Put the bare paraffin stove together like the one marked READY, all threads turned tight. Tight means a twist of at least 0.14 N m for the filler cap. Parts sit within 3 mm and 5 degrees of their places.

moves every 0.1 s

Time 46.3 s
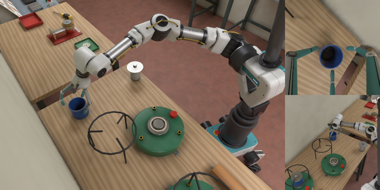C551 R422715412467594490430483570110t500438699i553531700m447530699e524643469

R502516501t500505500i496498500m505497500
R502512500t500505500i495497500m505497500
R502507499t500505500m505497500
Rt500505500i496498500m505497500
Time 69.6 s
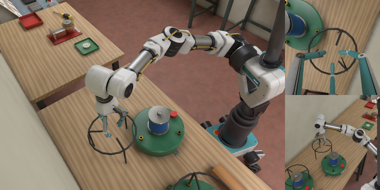C551 R472693365500600500407500463050t500468700i527516700m473516699e534636434

R502520500t500483500i515509500m485509500e496508502
R502521500t500484500i515509500m485509500
R502519500t500484500i515509500m485509500
R503516499t500484500i515509500m485509500
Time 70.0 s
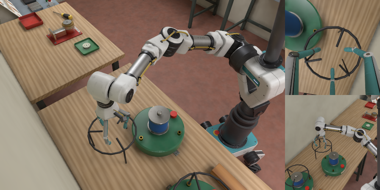C551 R472701365500600500407500463100t500443700i548528700m451528700e532638436

R502513500t500483500i515509500m485509500
R502509500t500483500i515508500m485508500
R501505500t500483500i515508500m485508500
R501502500t500484500i515508500m486508500
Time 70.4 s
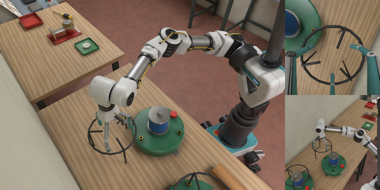C551 R472705365500600500407500463145t500420700i568539700m431539700e531640437

Rt500484500i515509500m486509500
Rt500489500m490506500
Ri506504499
Rt500496499i505503498
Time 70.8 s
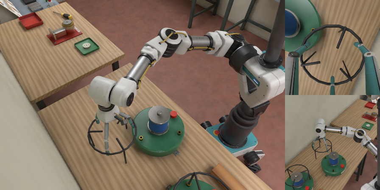C551 R472705365500600500407500463172t500407701i580546701m420547701e531640437

Rt500496498i506504497m495502498
Ri507504497m495503498
Rt500495498m494503497
Rt500494498i508505496
Ri509506496m493504497
R502498500i510507495m492505496
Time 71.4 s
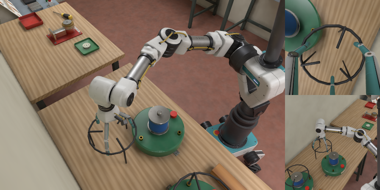C551 R472705365500600500407500463172t500406700i580545701m420546701e531640437

R502496500t500493498m491505496
R502493500i511508495m490505496
R502489500t500492497i512508495m490506496
R503484500i513509494m489506495
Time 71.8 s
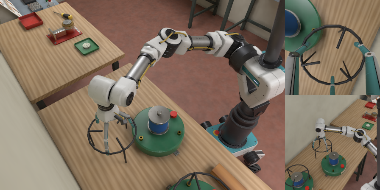C551 R472704365500600500407500462173t500406701i580546701m420547701e531639437

R504477501500499500500t500491496m489506495
R507471502500497500500i514509493m488506495
R513462504500493500500t500489495m487507494
R520457506500490500500i515510492e506480509
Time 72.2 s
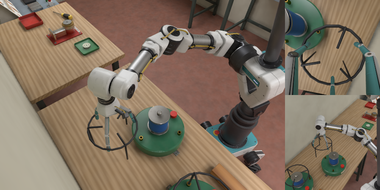C551 R474694366500600500409500458172t500407700i580546701m420547701e533636437

R529457510500486500500i516510492m486507494e504475520
R536461512500484500500t500488495i517510491m486508493
R543466514500483500500t500487495i518511491m485508493
R546471514500483500500t500486495i519511491m484508493
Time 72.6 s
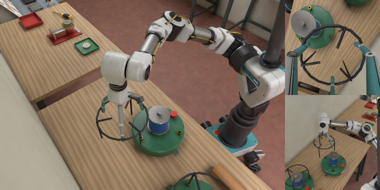C551 R486681370499600500419499442172t500407700i580546701m420546701e534626447

R548477515500483500500t500486495i519512491m483509492e501483534
R550480515500482500500t500486495i520513490e502485533
R551485516500482500500t500485495i521513490m482510492e501488530
R552489517501483499500i521514489m482510491e502492531
